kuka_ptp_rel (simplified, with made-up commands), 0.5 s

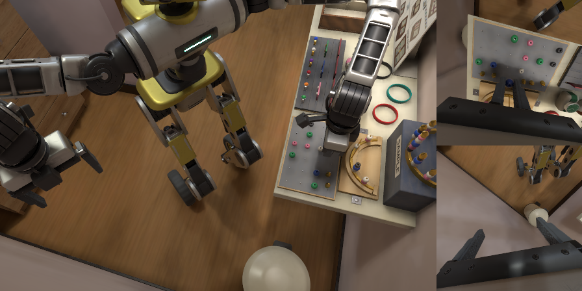R joints 36 116 -8 120 -56 104 -155, 252 -392 271, 0 0 -100, 0 100 0, 110. L joints 107 38 -112 102 -79 76 -81, 445 154 80, 1 0 -100, -63 78 0, 17. Torso joints 354. Base. Camera 627 -238 812, -43 20 -88, 56 82 -9

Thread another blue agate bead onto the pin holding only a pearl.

R: PTP_REL {A1 0.05, A2 -0.04, A3 -0.12, A4 -0.06, A5 -0.06, A6 0.01, A7 -0.08}
L: PTP_REL {A1 2.25, A2 8.70, A3 1.29, A4 -5.93, A5 1.26, A6 6.13, A7 -13.87}
L: GRIP(14.2)
